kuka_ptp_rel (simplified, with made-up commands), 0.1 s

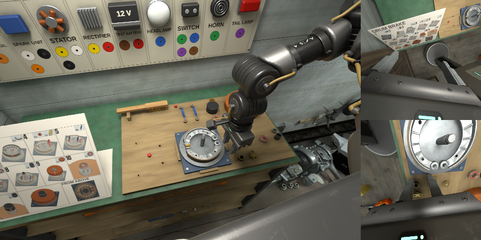R joints 106 43 -125 135 -64 -8 -96, 377 -289 97, 0 0 -100, 100 4 0, 35. L joints 0 138 35 118 -66 54 120, 373 342 496, 16 -15 -97, -55 -83 4, 110. Torso joints 738. Base. Head -18 50. Camera 123 -24 629, 61 -20 -77, -31 -95 0

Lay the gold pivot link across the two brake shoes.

R: PTP_REL {A1 -0.04, A2 1.60, A3 -0.26, A4 0.19, A5 -0.29, A6 -0.23, A7 6.14}
L: PTP_REL {A1 -0.05, A2 -0.01, A3 -0.05, A4 -0.05, A5 0.00, A6 -0.02, A7 -0.07}
